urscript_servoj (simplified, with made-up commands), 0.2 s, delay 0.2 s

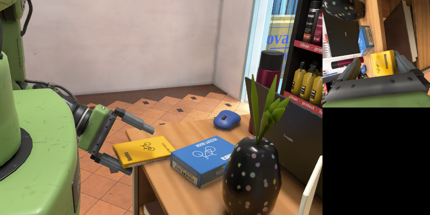R joints -88 90 4 90 66 17 -4, 269 284 692, 84 -33 -44, -48 -5 -87, 94. Torso joints 167. Camera 135 -288 1043, 28 88 -39, 96 -29 3
servoj([-1.5357, 1.5701, 0.0653, 1.5677, 1.1581, 0.3046, -0.0767])
rq_move(0)
set_torso([0.167])

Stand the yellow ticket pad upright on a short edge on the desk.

servoj([-1.5326, 1.4674, 0.0832, 1.6819, 1.1707, 0.3041, -0.0648])
rq_move(157)
